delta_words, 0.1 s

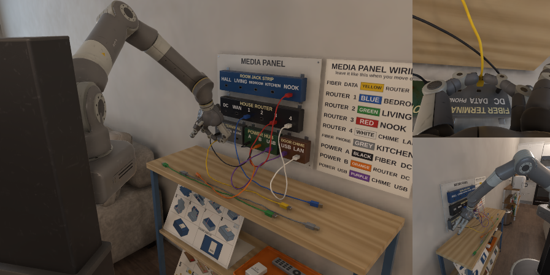R 38 473 1330, 24 93 29, -73 -2 68, 8, tips 0 -17 158, 30 126 156, 0 14 161, -30 113 166. Base. Camera 582, -1 33 95, 100 3 0

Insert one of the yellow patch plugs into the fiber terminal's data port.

R right 5 up 3 away 5 tipaway 0 close 8t500507495i500500500m500488493r500503497
